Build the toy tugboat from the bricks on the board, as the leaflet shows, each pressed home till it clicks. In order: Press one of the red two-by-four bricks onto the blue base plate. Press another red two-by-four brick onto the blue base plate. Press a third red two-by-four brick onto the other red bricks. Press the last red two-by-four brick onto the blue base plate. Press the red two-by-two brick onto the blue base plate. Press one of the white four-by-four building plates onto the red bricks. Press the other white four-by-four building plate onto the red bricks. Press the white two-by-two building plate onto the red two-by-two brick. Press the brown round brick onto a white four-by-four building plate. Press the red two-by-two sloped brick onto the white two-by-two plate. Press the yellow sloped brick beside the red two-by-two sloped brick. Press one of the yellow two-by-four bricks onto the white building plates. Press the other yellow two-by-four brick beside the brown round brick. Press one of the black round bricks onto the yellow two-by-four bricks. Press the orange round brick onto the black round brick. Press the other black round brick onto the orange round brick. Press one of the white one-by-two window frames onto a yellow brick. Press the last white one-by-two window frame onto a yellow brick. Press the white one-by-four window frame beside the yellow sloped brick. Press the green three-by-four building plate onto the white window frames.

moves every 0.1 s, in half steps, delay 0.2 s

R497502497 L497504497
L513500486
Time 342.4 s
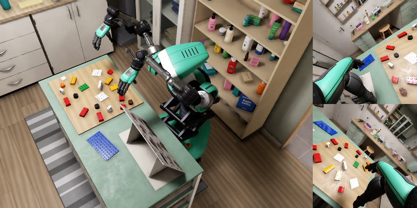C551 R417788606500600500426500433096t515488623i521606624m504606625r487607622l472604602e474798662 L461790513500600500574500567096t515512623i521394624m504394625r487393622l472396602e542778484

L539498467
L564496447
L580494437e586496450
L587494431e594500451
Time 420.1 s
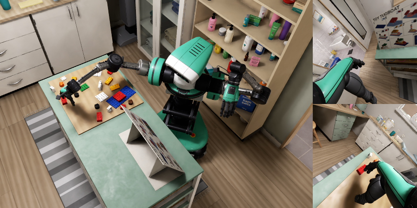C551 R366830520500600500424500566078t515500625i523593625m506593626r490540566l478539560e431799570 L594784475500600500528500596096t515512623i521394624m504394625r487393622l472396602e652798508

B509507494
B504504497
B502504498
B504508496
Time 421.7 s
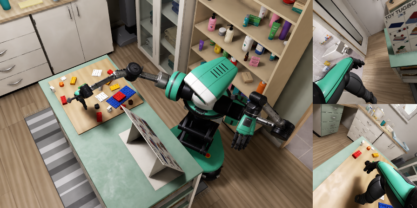C551 R390829514500600499439501580078t515500625i523593625m506593626r490540566l478539560e463799550 L604784424500600499547500588096t515512623i521394624m504394625r487393622l472396602e667798446

B532558467
B530555469
B528551471
B525546474
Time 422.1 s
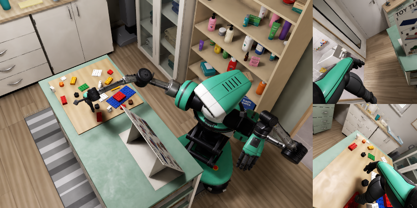C551 R402829511500600499447501585078t515500625i523593625m506593626r490540566l478539560e479799539 L606784401500600499555500584096t515512623i521394624m504394625r487393622l472396602e672798413

B522540478
B518534481
B514526485
B509518490
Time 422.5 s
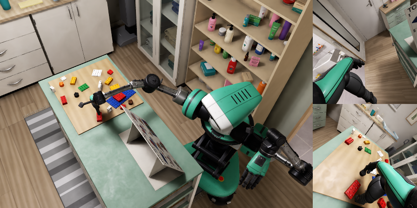C551 R413829505500600500455500589078t515500625i523593625m506593626r490540566l478539560e491799528 L607784377500600500562500578096t515512623i521394624m504394625r487393622l472396602e673798388

B505510495
hold
hold
hold
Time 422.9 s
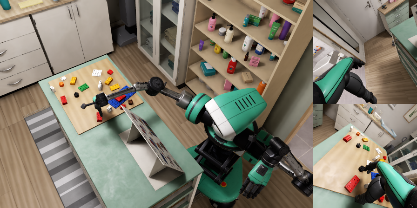C551 R417830504500600500458500591078t515500625i523593625m506593626r490540566l478539560e496799524 L606784369500600500565500576096t515512623i521394624m504394625r487393622l472396602e673798377

hold
hold
R489518489 L496502501
R486530481502498499500
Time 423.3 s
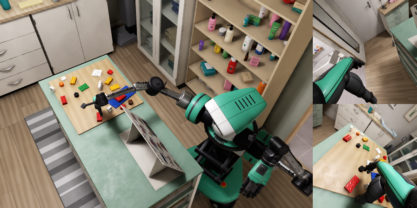C551 R417830504500600499458501591078t515500625i523593625m506593626r490540566l478539560e496799524 L606784369500600499565500576096t515512623i521394624m504394625r487393622l472396602e673798377

R488524485
R490510492
hold
hold
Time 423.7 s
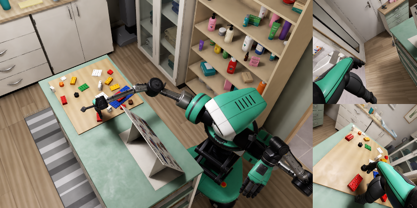C551 R416833502500600501457500590078t515500625i523593625m506593626r490540566l478539560e495800522 L606784369500600499565500576096t515512623i521394624m504394625r487393622l472396602e673798377

hold
hold
R487508499500516500500t500502500i500498500m500499500
R482512503498532501500t500509501i500495501m500495500r500500499l501500499
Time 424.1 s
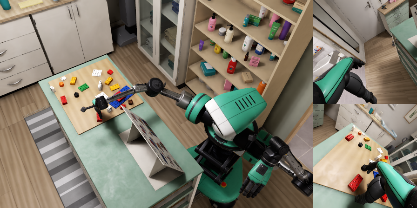C551 R416833502500600500457500590078t515500625i523593625m506593626r490540566l478539560e495800522 L606784370500600499565500576096t515512623i521394624m504394625r487393622l472396602e673798377

R480518503498536499500t500502500i500498500m500499500r500499500l501500500
R482522503499532498500t500509500i500495500m500495499r500500499l500500499
R485534500500518500500t499497500i500501500m500501500r500500501l500500501
R487546499500506500500t499496500
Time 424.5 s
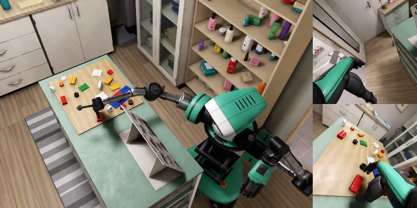C551 R414835503500600499477500597070t515505625i523590626m506591626r490540566l479539559e493802515 L606784369500600499565500576096t515512623i521394624m504394625r487393622l472396602e673798377

R487550499
R489544497t500498499
R491528496
hold
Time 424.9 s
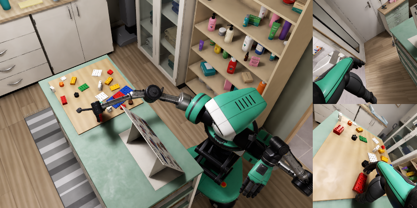C551 R414844503499600500483500598073t515503625i523591626m506591626r490540566l479539560e492805513 L606784370500600499565500576096t515512623i521394624m504394625r487393622l472396602e673798377

hold
hold
hold
hold
Rt500506501i500497500m500495500
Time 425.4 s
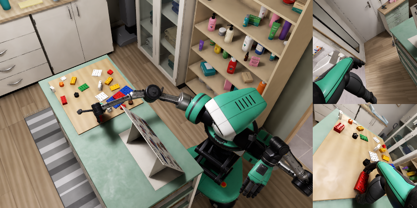C551 R414846503499600500482500598073t515503624i523591626m506591626r490540566l479539560e492806515 L606784370500600499565500576096t515512623i521394624m504394625r487393622l472396602e673798377

Rt500506501
Rt500505500i500497500m500495500
Ri500497500m500495500
Rt500502500i500497500m500495500
Rt500503500i500497500m500495500
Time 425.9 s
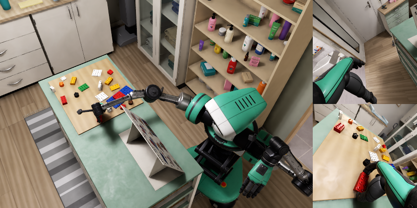C551 R414846503499600500482500598064t515508625i523588626m506586626r490540566l479539560e492806515 L606784370500600499565500576096t515512623i521394624m504394625r487393622l472396602e673798377

Rt500499500i500496500m500501500
hold
Ri500501500
Rt501513500i500496500m500493499r500500498l500500499
Rt502526497i499490499m500486497r500500497l500500497
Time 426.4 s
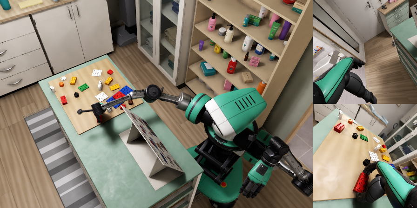C551 R414846503499600500482500598063t515507625i523584626m506585626r490540566l479539560e492806515 L606784370500600499565500576096t515512623i521394624m504394625r487393622l472396602e673798377

Rt502534494i499483498m499482496l501500497
Rr500500497
Rt502534493i499482498m499481496r500500497l501501497
hold
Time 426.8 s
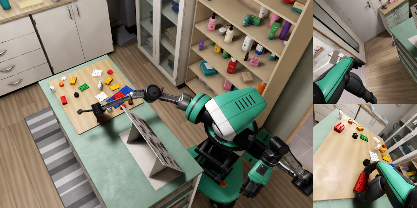C551 R414846503499600500482500598058t516510625i523583626m506583625r490540564l479539557e492806514 L606784370500600499565500576096t515512623i521394624m504394625r487393622l472396602e673798377

Rr500500497l500500498
Rt501534493r500500497l500500498
hold
Rr500501497l500501498
hold
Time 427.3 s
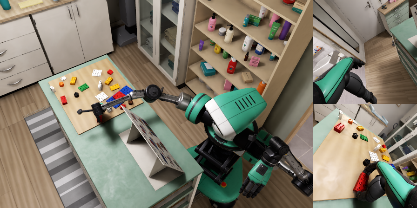C551 R414846503499600500482500598057t516510625i523583626m506583625r490540560l479540554e492806515 L606784370500600499565500576096t515512623i521394624m504394625r487393622l472396602e673798377

hold
R489504499r500501499l500501499
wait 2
R491506498r499501499
hold
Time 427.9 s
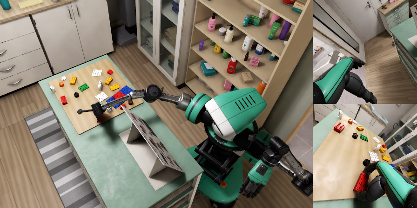C551 R414846503499600500482500598057t515510625i523583626m506583625r490542557l478541551e492806515 L606784370500600499565500576096t515512623i521394624m504394625r487393622l472396602e673798377

R489500497
R489478497
R491454498
R499436511499496498500
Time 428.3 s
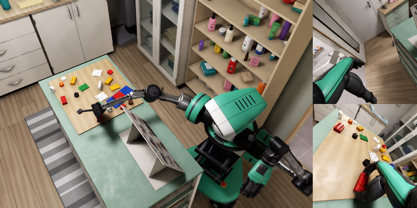C551 R414845503499600500482500598057t515510625i523583626m506583625r490542556l478541551e492806515 L606784370500600499565500576096t515512623i521394624m504394625r487393622l472396602e673798377

R507434527501488498500
R523454554501470498500
R537480573501454498500
R530498558499460496500
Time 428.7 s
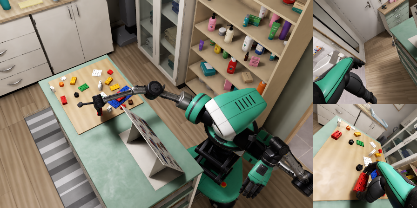C551 R417832508500600500475500597057t515510625i523583626m506583625r490542556l478541551e494801517 L606784369500600500565500576096t515512623i521394624m504394625r487393622l472396602e673798377

R516504529499476498500
R506504515501486498500e513534548
R506504515501488498500
R505502519499488498500
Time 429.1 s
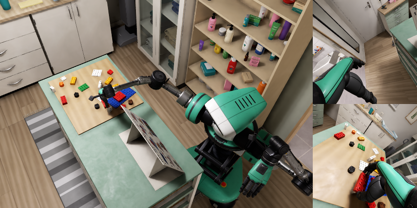C551 R424830519501600500452500588057t515510625i523583626m506583625r490542556l478541551e500805542 L606784370500600499565500576096t515512623i521394624m504394625r487393622l472396602e673798377

R506502521499488498500
R505504517499490498500e512524530
R503504518499490498500e517516531
R503502518501488498500e516516529
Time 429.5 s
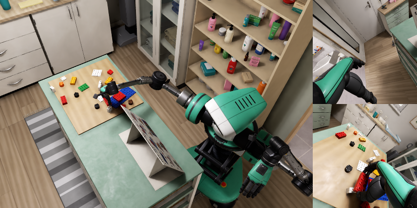C551 R426830523501600500444501583057t515510625i523583626m506583625r490542556l478541551e501813548 L606784370500600499565500576096t515512623i521394624m504394625r487393622l472396602e673798377

R504502515502488499500e519516530
R504502514500488500500e516520527
R504504515499488498500e515522525
R504508515499488496500e527500532
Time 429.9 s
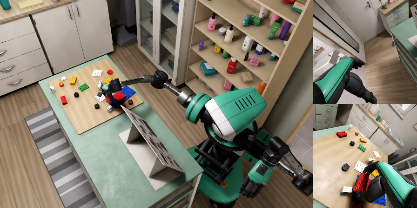C551 R429830527501600500437500578057t515510625i523583626m506583625r490542556l478541551e504816554 L606784370500600499565500576096t515512623i521394624m504394625r487393622l472396602e673798377

R504508515499488498500e537472537
R508508521499490498500
R508506521499490498500
R507506517500490500500
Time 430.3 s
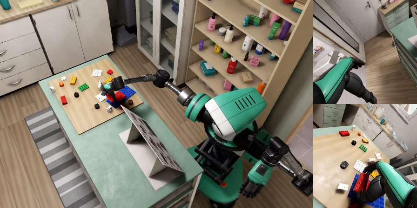C551 R431831530502600501430501571057t515510625i523583626m506583625r490542556l478541551e507818558 L606784369500600500565500576096t515512623i521394624m504394625r487393622l472396602e673798377

R506510515500490500500
R504522514499494498500
R501530510
R497524505
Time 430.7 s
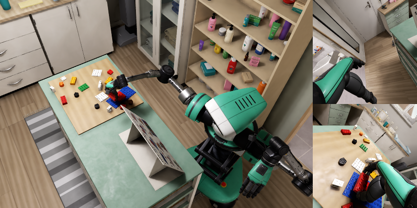C551 R434833534503600501425501566057t515510625i523583626m506583625r490542556l478541551e514813564 L606784369500600500565500576096t515512623i521394624m504394625r487393622l472396602e673797377

R496510501
hold
hold
hold
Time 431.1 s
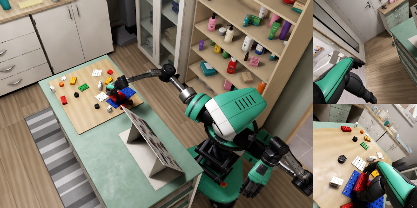C551 R434836535503600501425502566057t515510625i523583626m506583625r490542556l478541551e516812566 L606784370500600499565500576096t515512623i521394624m504394625r487393622l472396602e673797377

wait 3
R494500500498498501500
hold
R494502500500500500500
hold
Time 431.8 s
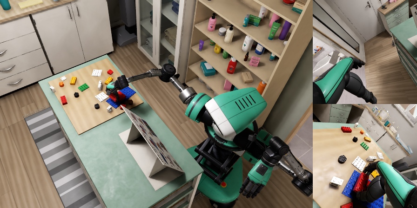C551 R434836535503600500424502565057t515510625i523583626m506583625r490542556l478541551e516812566 L606784369500600499565500576096t515512623i521394624m504394625r487393622l472396602e673797377

hold
R491510496497496503500
R488520495493494504500
R491528498493496504500
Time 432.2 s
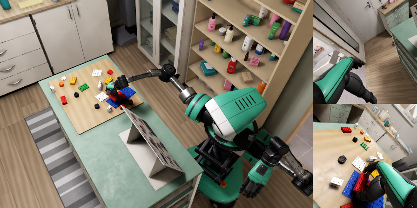C551 R434836535503600500424502565057t515510625i523583626m506583625r490542556l478541551e516812566 L606784369500600499565500576096t515512623i521394624m504394625r487393622l472396602e673797377

R494532500
R496526501
R496520501
R496516501
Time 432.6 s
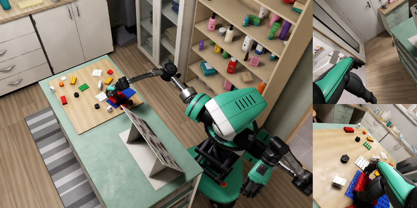C551 R433842534500600497422502563057t515510625i523583626m506583625r490542556l478541551e519812567 L606784370500600499565500576096t515512623i521394624m504394625r487393622l472396602e673797377

R496512499
R496510499t501534493m500482496r500501500
hold
hold
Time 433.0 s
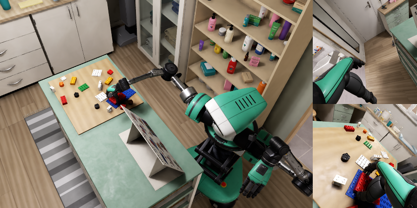C551 R433844534500600497422502563057t515510625i523583626m506583625r490542556l478541551e519812568 L606784369500600499565500576096t515512623i521394624m504394625r487393622l472396602e673797377

hold
hold
R499506502
R500506506
R497506505
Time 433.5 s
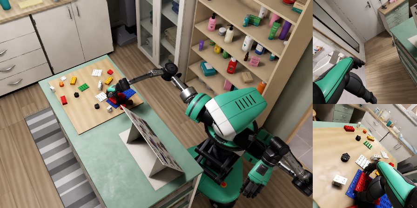C551 R434844534499600497422502563057t514510625i524583626m506583625r490543556l478541551e519812568 L606784369500600499565500576096t515512623i521394624m504394625r487393622l472396602e673797377

R494506500
hold
R495508495
R497518497
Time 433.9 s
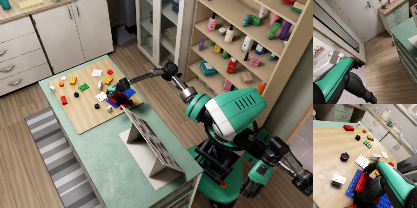C551 R434844535500600497422502563057t514510625i524583626m506583625r490543556l478541551e520812568 L606784370500600499565500576096t515512623i521394624m504394625r487393622l472396602e673797377

R498526499499500498500
R496534501
R496540499t503534493
R496536499
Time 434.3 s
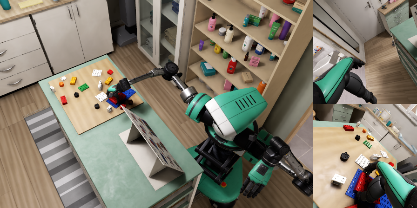C551 R434844535499600497423501563057t514511625i524583626m507583625r490543556l478541551e520811569 L606784369500600499565500576096t515512623i521394624m504394625r487393622l472396602e673797377

hold
hold
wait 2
R494518500t501517498i499491499m499490498
R494504500t499500500i500499500m500499500
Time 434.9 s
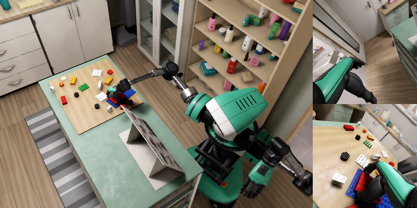C551 R434845535498600496423501563057t515511625i524583626m507583625r490543556l478541551e521811569 L607784369500600500565500576096t515512623i521394624m504394625r487393622l472396602e673798377

R494502500t500499500i500501500m500501500
R496502499t500499500i500502500m500502500
R498500499t500499500i500503500m500502500
R496494499t500499500i500503500m500503500
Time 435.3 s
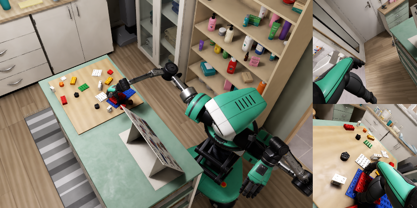C551 R434845535500600497423502563061t514508624i524584625m507584625r490543556l478541551e520812568 L606784370500600499565500576096t515512623i521394624m504394625r487393622l472396602e673798377

R496474499t500493500i500508500m500508500r500499502l500499501
R496458499t501492500m500508500r500498506l501497503
R496454499t501494500r500499505l501498505
R496462499
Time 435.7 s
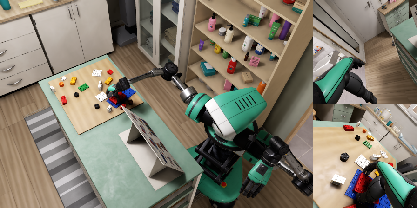C551 R434842535500600497423502563068t514506625i524588626m507588625r490543557l478541552e520811568 L606784370500600499565500576096t515512623i521394624m504394625r487393622l472396602e673797377

R494480500r500500502l500500502
R494498500t500501500r500500502l500500502
Rt500501500r500500502
Rr500500502
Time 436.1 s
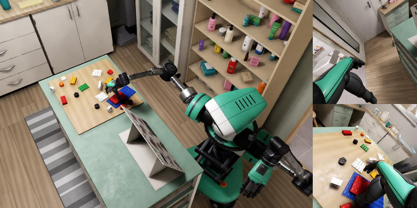C551 R434833535500600497423502563079t515499624i524593625m507594625r490541562l479539556e518811567 L606784370500600499565500576096t515512623i521394624m504394625r487393622l472396602e673797377

Rl501500502
B499498501
Rr500499501 B496493504
Rl500500501 B493487507
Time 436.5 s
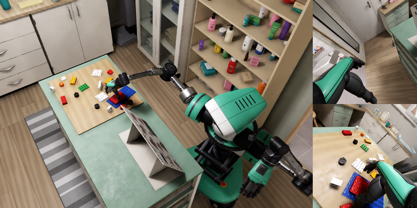C551 R434833535500600497423502563078t515500624i524593625m507594625r490541565l479539559e518811567 L606784370500600499565500576096t515512623i521394624m504394625r487393622l472396602e673797377

Rr500499501 B491482509
B489477511
R494504500 B486472514
B484468517
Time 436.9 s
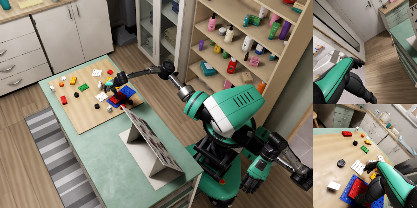C551 R431833537500600497421502562078t515500624i524593625m507594625r490540566l479539560e515811570 L606784376500600499563500577096t515512623i521394624m504394625r487393622l472396602e673797384

B482464519
B480461521
B478457523
B477454524
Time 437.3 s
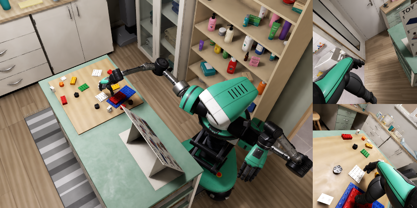C551 R422833542501600497418502557078t515500624i524593625m507594625r490540566l479539560e505811579 L606784390500600500559500581096t515512623i521394624m504394625r487393622l472396602e672797400

B476452525
B476451526
B475449527
B475449527
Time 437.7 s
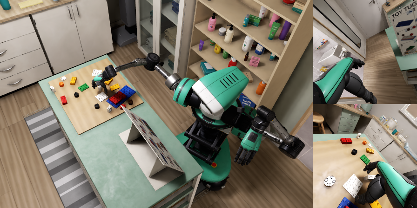C551 R410833548501600497414502551078t515500624i524593625m507594625r490540566l479539560e491811590 L605784410500600499553500585096t515512623i521394624m504394625r487393622l472396602e670797424

B475449527
B475449526
B475451526
B476453525
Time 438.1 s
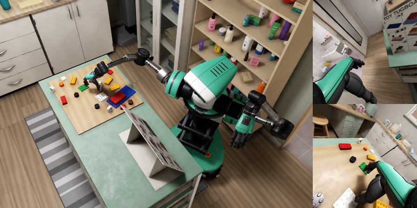C551 R397833553501600497410502544078t515500624i524593625m507594625r490540566l479539560e473811601 L602784431500600499546500589096t515512623i521394624m504394625r487393622l472396602e666797451

B478455523
B479458522
B480461520
B482464518
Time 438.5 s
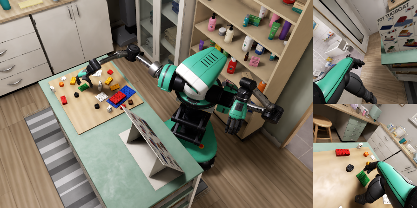C551 R386833556501600497408502538078t515500624i524593625m507594625r490540566l479539560e456811611 L598784449500600499540500592096t515512623i521394624m504394625r487393622l472396602e660797476

B485469516
B487474514
B489479512
B491483509
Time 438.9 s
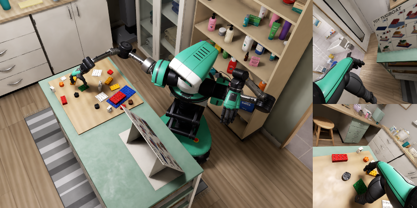C551 R374833559502600497405503532078t515500624i524593625m507594625r490540566l479539560e443811618 L593784465500600499534501594096t515512623i521394624m504394625r487393622l472396602e654797494

L499502496 B494488506
B497494503
B498498502
B495496503
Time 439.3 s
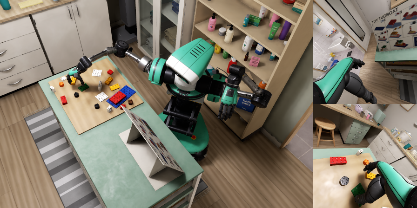C551 R370833560502600497405503530078t515500624i524593625m507594625r490540566l479539560e437811620 L591784471500600499532501595096t515512623i521394624m504394625r487393622l472396602e651797503

B491492506
B486488509
B481484512
B476480515
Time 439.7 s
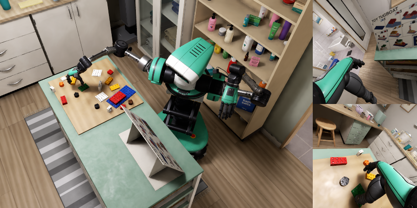C551 R370833560501600497404502529078t515500624i524593625m507594625r490540566l479539560e435811622 L592785473500600500531500595096t515512623i521394624m504394625r487393622l472396602e651798506

B472476518
B469472520
B465469522
B462467525
